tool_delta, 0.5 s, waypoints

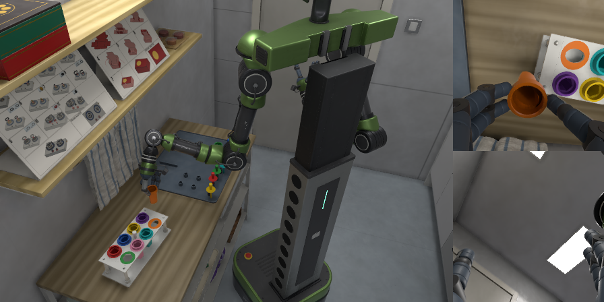R 376 770 1623, -9 -98 17, 49 -19 -85, 126, tips 0 -75 146, 12 74 147, -12 74 147. L -312 1140 1143, 0 100 1, -32 0 -95, 39, tips 0 29 146, 12 -28 147, -12 -28 147. Base. Camera 2122, 1 63 78, 100 -1 0

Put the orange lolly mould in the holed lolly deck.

R500500500t500500500i500500500m500500500 L546584501500501448485t500495499i500504499m500504499 B500500500
